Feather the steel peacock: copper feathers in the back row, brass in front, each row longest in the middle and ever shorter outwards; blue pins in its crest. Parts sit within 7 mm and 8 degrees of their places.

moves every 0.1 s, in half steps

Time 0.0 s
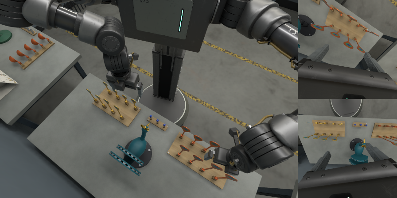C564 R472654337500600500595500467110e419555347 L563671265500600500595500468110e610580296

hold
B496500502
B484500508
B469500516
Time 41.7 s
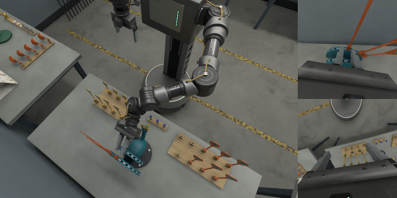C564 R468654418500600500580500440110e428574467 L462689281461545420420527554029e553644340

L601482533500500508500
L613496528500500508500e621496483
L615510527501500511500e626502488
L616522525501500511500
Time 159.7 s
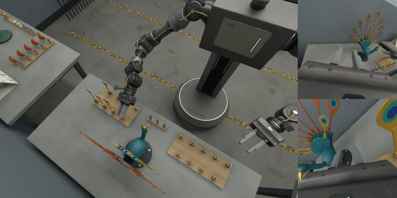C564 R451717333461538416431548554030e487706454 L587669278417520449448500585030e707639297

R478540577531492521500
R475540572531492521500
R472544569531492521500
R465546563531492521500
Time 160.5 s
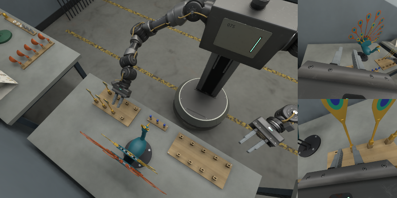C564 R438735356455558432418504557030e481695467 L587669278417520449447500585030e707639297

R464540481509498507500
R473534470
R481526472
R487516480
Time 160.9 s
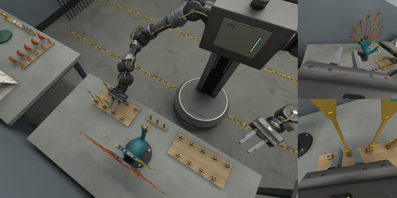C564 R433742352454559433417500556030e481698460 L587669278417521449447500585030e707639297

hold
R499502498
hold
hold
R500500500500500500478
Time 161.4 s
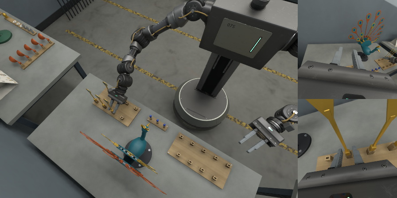C564 R431743350454559433418500557030e482699459 L587669278417520449447500585030e707639297

hold
hold
hold
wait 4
R500496500
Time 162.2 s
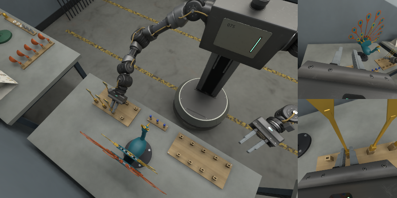C564 R431743350454559433418500557013e482699459 L587669278417520449447500585030e707639297

R500488500
R500476500
R500466500
R500462500e495492503
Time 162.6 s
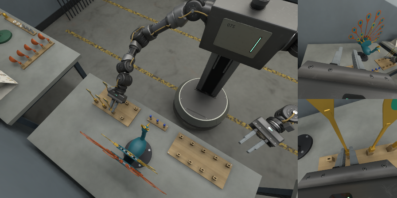C564 R431740350454559433418500557013e481697459 L587669278417521449447500585030e707639297

R500466500
R500478500
R500488500
hold
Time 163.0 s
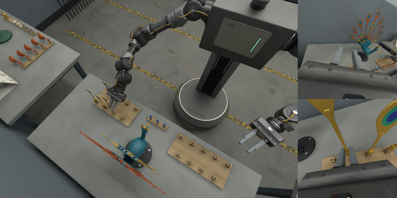C564 R431735350454559433418500557013e480696459 L587669278417520449447500585030e707639297

hold
hold
R504492493
R511484482
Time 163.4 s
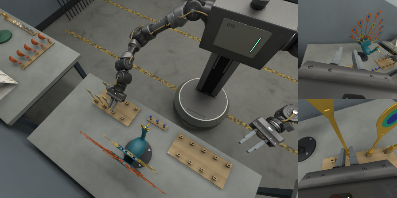C564 R432734350454559433418500557013e480696459 L586669278417521449447500585030e707639297

R519470464
R526458447498500499500
R533442426499500498500
R539434413497500495500
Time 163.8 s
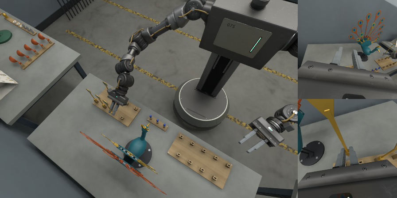C564 R437725338455559433418501557013e479696450 L586669278417521449447500585030e707639297

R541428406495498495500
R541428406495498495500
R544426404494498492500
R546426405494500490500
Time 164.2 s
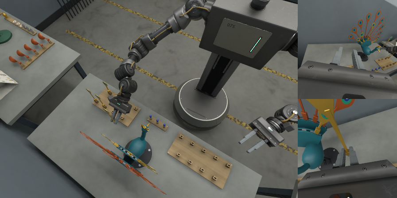C564 R445712320458558430417507556013e480693432 L587669278417521449447500585030e707639297

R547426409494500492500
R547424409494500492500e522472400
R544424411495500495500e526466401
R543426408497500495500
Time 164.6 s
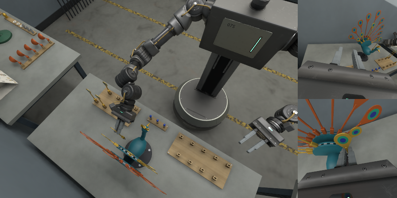C564 R453699304461558429418513555007e484688412 L587669278417520449447500585030e707639297

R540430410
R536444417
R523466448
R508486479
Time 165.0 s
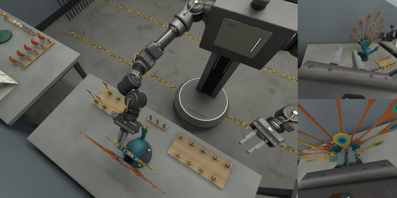C564 R460688288461559429418513556007e488678397 L587669278417520449447500585030e707639297

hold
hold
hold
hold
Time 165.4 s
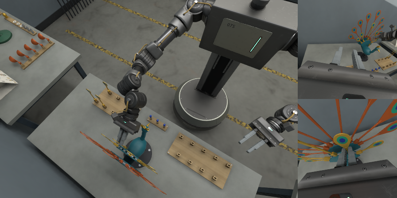C564 R459688288461558429418514555007e488678396 L587669278417521449447500585030e707639297

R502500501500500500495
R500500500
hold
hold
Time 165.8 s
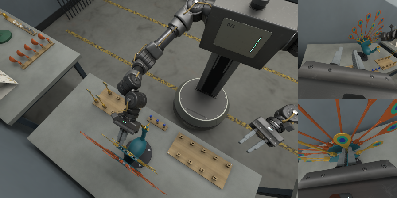C564 R459688288461558429418513556006e488678396 L586669278417520449447500585030e707639297

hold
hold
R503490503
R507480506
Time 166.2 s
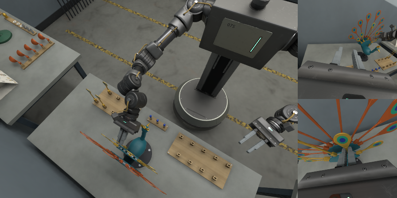C564 R459688288461558429418513556006e488678396 L586669278417521449447500585030e707639297

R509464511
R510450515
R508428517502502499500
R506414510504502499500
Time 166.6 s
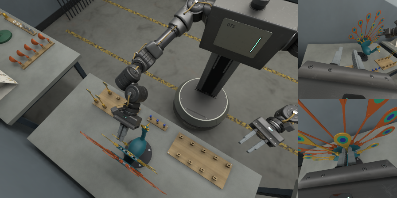C564 R461677291461559429418514556006e488675394 L587669278417520449447500585030e707639297

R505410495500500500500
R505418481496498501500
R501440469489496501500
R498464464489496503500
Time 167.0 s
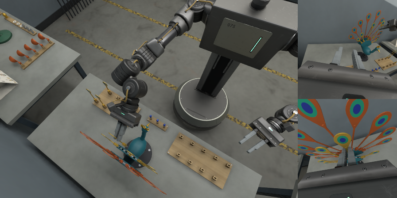C564 R462663288462557427418515555006e489664389 L587669278417520449447500585030e707639297

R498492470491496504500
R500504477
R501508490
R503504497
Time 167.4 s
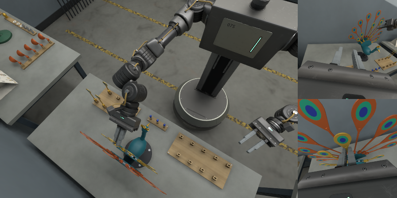C564 R461663283462554424416516553006e489664389 L587669278417521449447500585030e707639297

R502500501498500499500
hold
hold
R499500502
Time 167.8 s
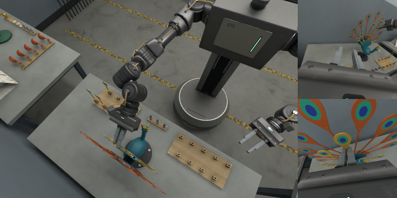C564 R462663283463553424416516552006e489664389 L587669278417521449447500585030e707639297

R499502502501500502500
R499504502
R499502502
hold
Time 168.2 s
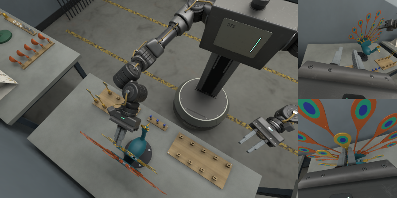C564 R461664283462553424416515553006e489665389 L587669278417521449447500585030e707639297

hold
R501500502
R501504502e504510499
R501508502
R502512501
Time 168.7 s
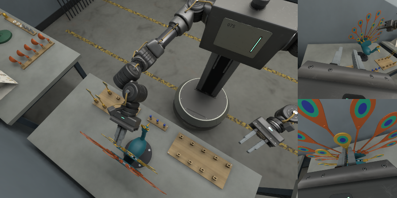C564 R461665284462553424416515553006e489666389 L587669278417520449447500585030e707639297

R502518499
R502524499
R504524499
R502520499
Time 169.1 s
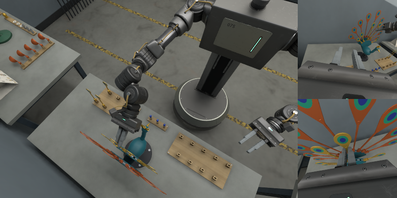C564 R462669283462553424416515553006e489669390 L587669278417521449447500585030e707639297

R502516499
R502512501
R502506501
hold
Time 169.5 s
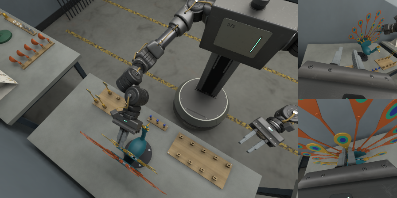C564 R462671283462553424416515553006e489670391 L587669278417520449447500585030e707639297

hold
hold
R500502500502500501513
hold
hold
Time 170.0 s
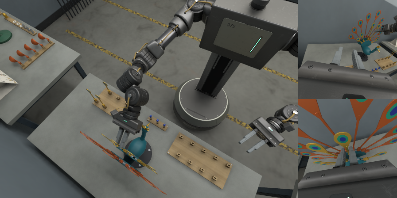C564 R462672283462553425416514553012e489670391 L587669278417520449447500585030e707639297

hold
R503496505
R507490512
R510484522
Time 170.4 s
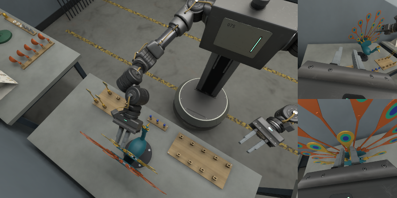C564 R463671284462554425416514553019e489670391 L587669278417521449447500585030e707639297

R513478533
R510484544498500499511
R503498557
R491520568499500502500
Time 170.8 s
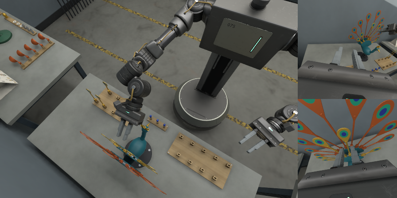C564 R465668292462553424416515553028e488673394 L587669278417520449448500585030e707639297

R479538581499502504500e483556560
R470556591499502504500e479568579
R467564595497502503500e479572596
R467566595496500505500e479568609
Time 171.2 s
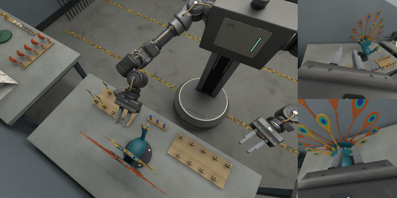C564 R461676306460551424416513553030e484685408 L587669278417520449448500585030e707639297

R466570596496500507500
R468568597498502508500
R471566596496502507500
R473564594496502507500
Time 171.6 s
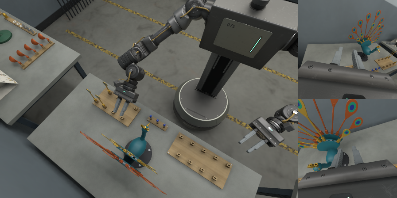C564 R454690327456547423416511554030e482696432 L587669278417520449448500585030e707639297

R474566599498502508500e512542634
R474562599498502508500e522534629
R474564599498502508500
R474562599496502507500
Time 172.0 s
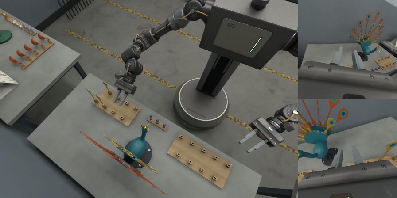C564 R449703346453543423416507555030e485703458 L587669278417520449448500585030e707639297

R473562601498502508500
R474560599498502508500
R471562600498502508500
R468564599498502506500e549508591
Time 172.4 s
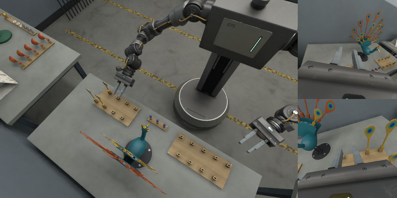C564 R444715366451540423417504555030e493704481 L587669278417520449448500585030e707639297

R464564596498502506500
R462566591500502506500
R458570588
R455568577501502502500
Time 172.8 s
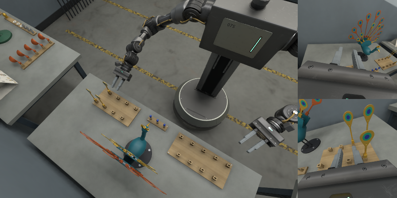C564 R437728384449537423417501556030e501704495 L587669278417520449448500585030e707639297

R453564562
R454554539
R461544512
R468534489
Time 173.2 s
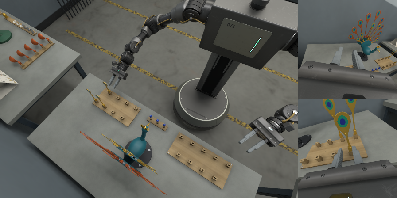C564 R428738392448537423417501556030e502705496 L587669278417520449447500585030e707639297

R471526471
R476518466
R483512472
R490506485
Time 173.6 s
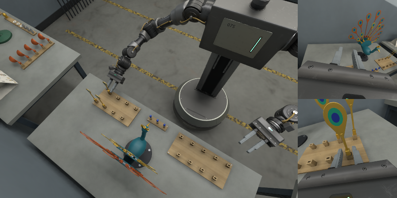C564 R423743387448538423417501556030e499707488 L587669278417521449447500585030e707639297

R495502495
hold
hold
R500500500500500500479
hold
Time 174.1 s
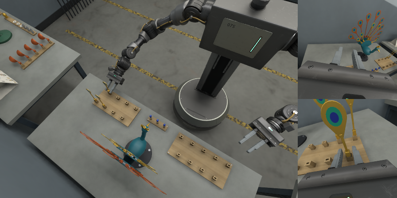C564 R422743386448538423417501556030e499707487 L587669278417520449447500585030e707639297

hold
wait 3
R502500501500500500495
hold
R500496500
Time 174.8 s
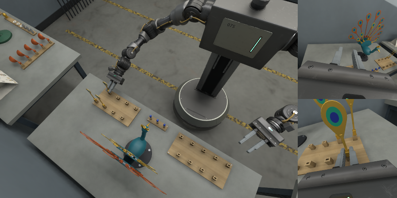C564 R423743386448537423417500556013e499707487 L587669278417520449447500585030e707639297

R500488500
R500476500
R500466500
R500464500
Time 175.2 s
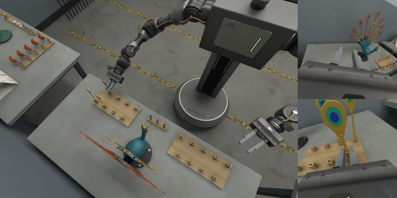C564 R422739386448538423417501556013e498706489 L587669278417520449447500585030e707639297

R500468500e496492507
R500478500
R500488500
hold
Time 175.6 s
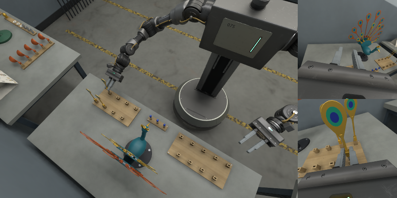C564 R423735386448538423417501556013e497704490 L587669278417520449447500585030e707639297

hold
R503494490
R506488479
R512478458
R518470438499500498500
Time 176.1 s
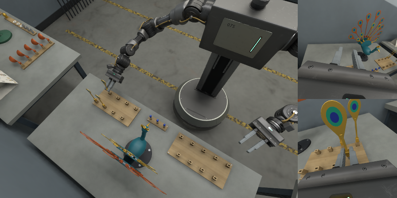C564 R423734384448538423417501556013e496705487 L587669278417520449447500585030e707639297

R527460418495500495500
R534454404492498491500
R540452397489498487500
R541450393488498484500e489518416
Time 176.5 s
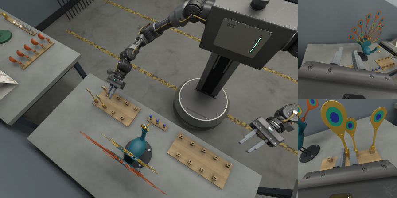C564 R429725365450537421417508556013e493707476 L587669278417521449447500585030e707639297

R542452396487498482500e494518411
R540452395485498479500e495516407
R540454397484498477500
R539456401484498477500
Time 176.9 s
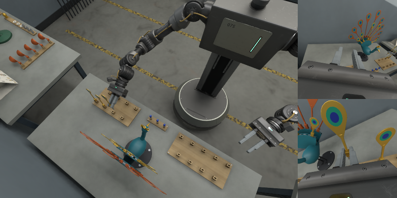C564 R437716344456536417419524553013e492711458 L587669278417521449447500585030e707639297

R539454401484500477500
R537452398484500475500
R537452398484500475500
R537450398484500477500e514494398
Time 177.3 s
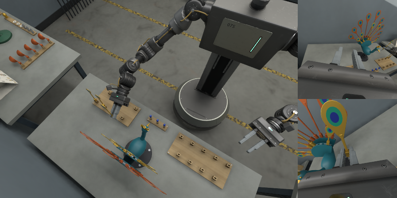C564 R443708327461534414424541550013e492710439 L587669278417521449447500585030e707639297

R535448398486500477500e519490397
R533446399485502479500
R527448399488502482500
R521456406490502485500
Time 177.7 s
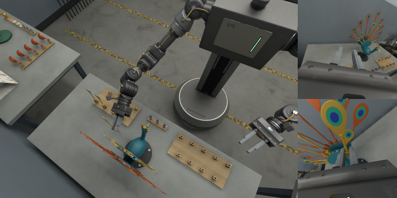C564 R450697304466530411432558545013e495707419 L587669278417521449447500585030e707639297

R508470419493500488500
R498486435494500490500
R489498457
R486504475
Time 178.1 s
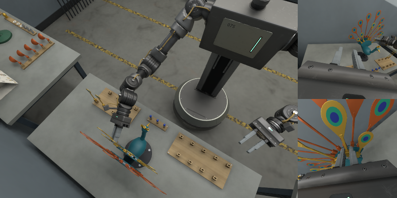C564 R450693291468529410437564543013e497701407 L587669278417521449447500585030e707639297

hold
R496502499
R499500502
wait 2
R500500500500502500500
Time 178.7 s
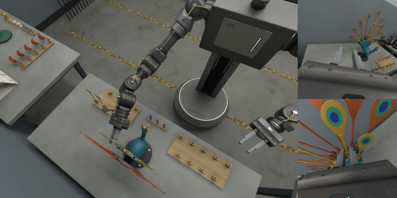C564 R449694290468529410437564543013e496700406 L587669278417520449447500585030e707639297

R502502499
R505506497
R507510496
R512514493
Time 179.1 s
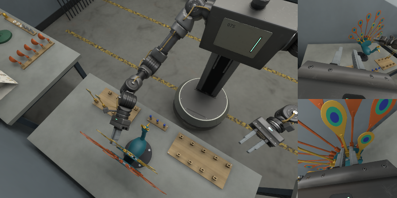C564 R450695289467529410437564544013e497700406 L587669278417520449447500585030e707639297

R515516492
R513518491
R512518493
R510512494e514510496
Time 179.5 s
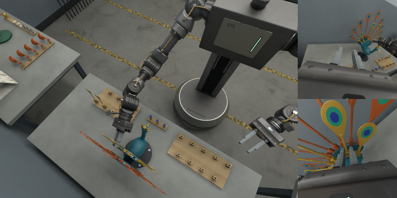C564 R452699287467529410437564544013e499702405 L587669278417521449447500585030e707639297

R507508498
hold
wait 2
R502500501500500500510
R502500501500500500505
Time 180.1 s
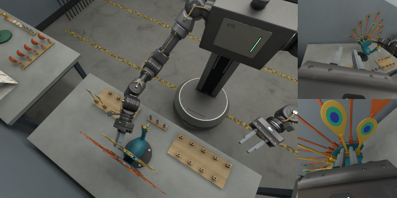C564 R453700287467529410437564544013e500703405 L587669278417520449447500585030e707639297

hold
R500500500
R501500504
R504496514
